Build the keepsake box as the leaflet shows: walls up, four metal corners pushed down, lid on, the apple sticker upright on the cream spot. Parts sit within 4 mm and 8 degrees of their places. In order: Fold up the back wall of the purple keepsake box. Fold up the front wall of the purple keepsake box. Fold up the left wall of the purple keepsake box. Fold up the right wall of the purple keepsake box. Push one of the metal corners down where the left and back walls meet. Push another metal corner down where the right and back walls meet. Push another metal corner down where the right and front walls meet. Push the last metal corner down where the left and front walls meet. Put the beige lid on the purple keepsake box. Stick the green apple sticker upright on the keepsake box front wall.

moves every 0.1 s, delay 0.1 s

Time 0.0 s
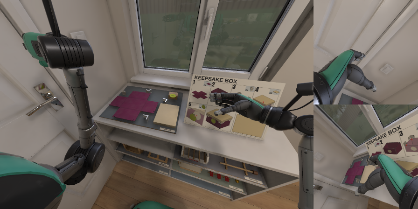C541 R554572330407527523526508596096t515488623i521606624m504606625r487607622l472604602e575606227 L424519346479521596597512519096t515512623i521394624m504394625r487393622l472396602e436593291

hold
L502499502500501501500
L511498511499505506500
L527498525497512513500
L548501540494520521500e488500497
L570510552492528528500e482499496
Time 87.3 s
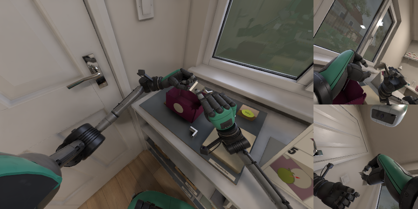C546 R529559316457465583469419449000t515538624i518554625m506545563r490543556l478542551e586601211 L531566335568509427434550444005t515468625i516439625m506456574r490459565l479460559e433586292

hold
hold
L500500500e504503498
Le513510493
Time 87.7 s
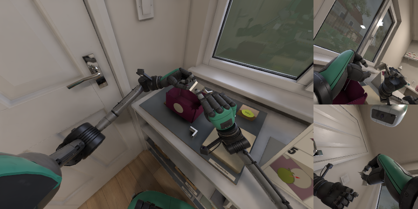C546 R529559316457465583469419449000t516538624i518554625m506545563r490543556l478542551e585601211 L531566336568509427434550444005t515468625i515439625m506456574r490460566l478461560e433586292

Le521515489
Le525516487
Le527514487
L500500499e529512487
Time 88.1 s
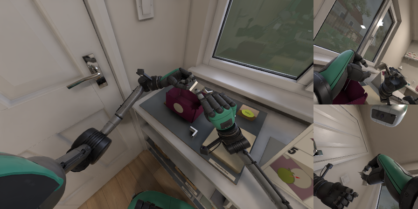C546 R529559316457465583469419449000t516538624i518554625m506545563r490543556l478542551e585601211 L531566336568509427434550444005t515468625i515439625m506456574r490460566l478461560e440590289

Le531510488
hold
L501500500e511502497
L500500500
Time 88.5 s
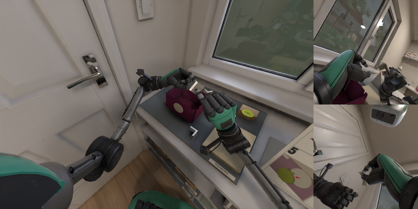C546 R529559316457465583469419449000t516538624i518554625m506545563r490543556l478542551e585601211 L531565336568509427434550444005t515468625i515439625m506456574r490460566l478461560e450594284

Rt504513495i501487495
hold
hold
L492505491502498505500e479504495
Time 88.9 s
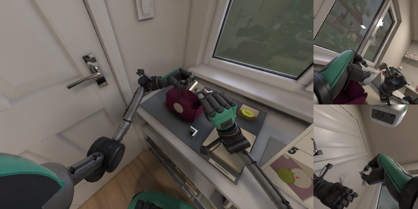C546 R529559316457465583469419449000t517539624i518555626m506545563r490543556l478542551e586601211 L531566336568509427434550444005t515468625i515439625m506456574r490460566l478461560e451594284

L483511481505496510500e462509487
L475516472508494514500
R499499500499500499500 L473518469509494516500
R500500505495501498500 L473521470510493517500
